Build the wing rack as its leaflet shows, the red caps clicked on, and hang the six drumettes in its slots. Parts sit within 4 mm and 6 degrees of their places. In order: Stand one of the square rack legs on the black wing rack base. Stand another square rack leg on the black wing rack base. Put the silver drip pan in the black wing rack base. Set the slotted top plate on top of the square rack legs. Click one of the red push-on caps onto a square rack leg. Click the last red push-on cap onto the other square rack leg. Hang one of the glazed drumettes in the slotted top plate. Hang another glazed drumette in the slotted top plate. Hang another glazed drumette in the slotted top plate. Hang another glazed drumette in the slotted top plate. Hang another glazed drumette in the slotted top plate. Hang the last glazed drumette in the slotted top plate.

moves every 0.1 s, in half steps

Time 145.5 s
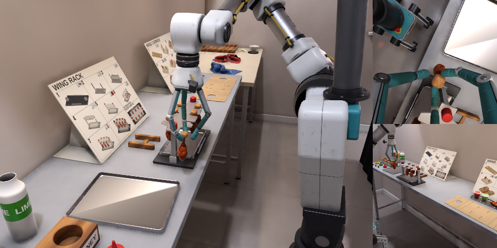C524 R501594443499600500407499537025t500482700i517510700m483510700e556501510

R580498612501506497500i495498499e616536587
R558498616i495498498m505499498e608546582
R542500611e596550571
R526500597m505499498e576548557
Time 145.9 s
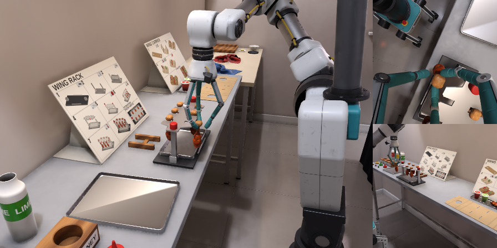C524 R511595462499600499408500539024t500482700i516508700m483510700e574507524

R515500582e559542543
R493500559m506499499e530530528
R475500538i494500499e504518513
R463500521
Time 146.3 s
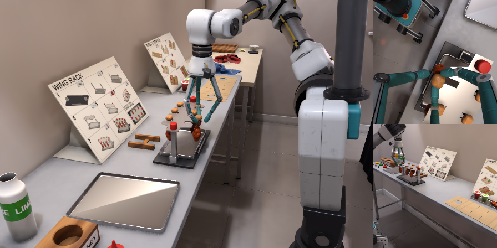C524 R510595472500600499408500539024t500482700i516509700m484509700e581512529

R458502514m506498498
R463504508i494499498
R473506507t500498500i496500498m504500498
R484506501t500492500i502504498m498504498
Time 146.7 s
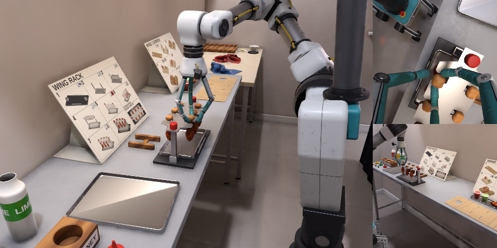C524 R504596474500600500408500538025t500481700i516509699m483509699e577512528

R492504501t500491500i504505499m496505499
R497502499t500494500i505505499m496504499
R501500497i504502501m496502501
Ri503500501m497500501
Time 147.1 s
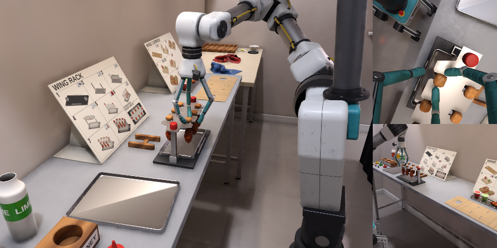C524 R503597474500600500408500538040t500473700i522515699m479514699e576513528

hold
hold
Rm499500500
hold
R501492497t500497500i503501500m497501500
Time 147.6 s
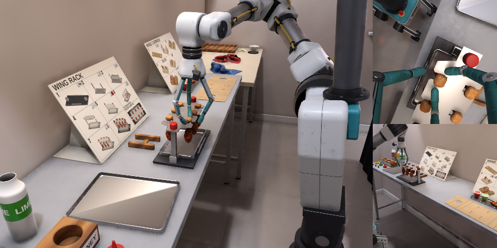C524 R504597474500600500408500539041t500473700i523514699m477514699e576513528

R504466499t500492500i508504500m493504500
R507432502t500487500i512506500m489507500
R520404510t500484500i514508500m486508500e543480496
R536390519t500483500i515508500m485509500e559480499
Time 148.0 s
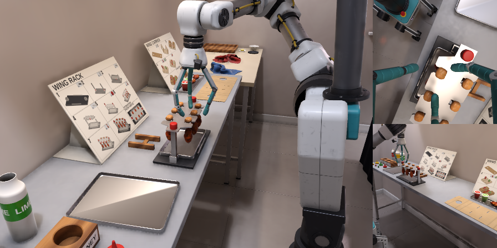C524 R505587475500600500408500539073t500456700i537521699m463521699e579511528

R548386528t500483500i515509500m485509500e570484502
R551390531t500484500i515509500m485509500
R537420523t500484500i515509500m485509500
R521454512t500483500i515509500m485509500
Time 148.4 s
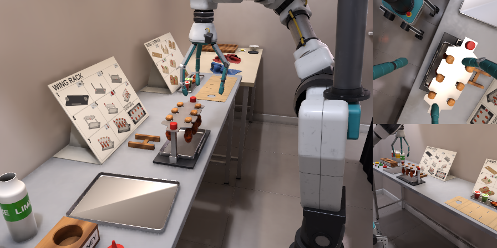C524 R512571480499600500408499538119t500434700i557533700m443533700e589509528

Rt500483500i515509500m485509500
Rt500483500i515508500m485508500
Rt500484500i515508500m485508500
Rt500484500i514508500m486508500
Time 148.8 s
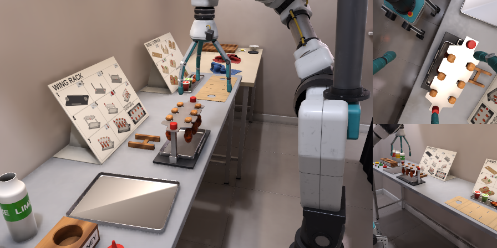C524 R512570480500600500408500538165t500411700i577544700m423544700e589508528

Rm491505500
hold
R501498496
hold
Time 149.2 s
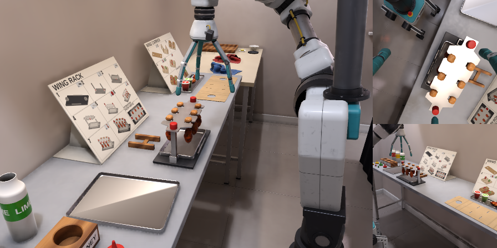C524 R512570480500600500408500539175t500403700i584548700m417548700e589508527

hold
hold
hold
hold
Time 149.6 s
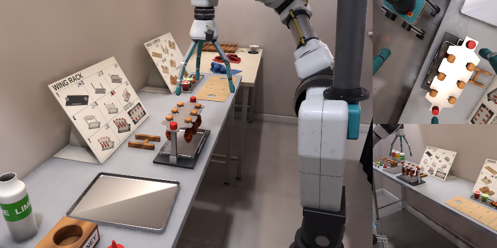C524 R512570480500600500408500539175t500403700i584548700m417548700e589508527

done
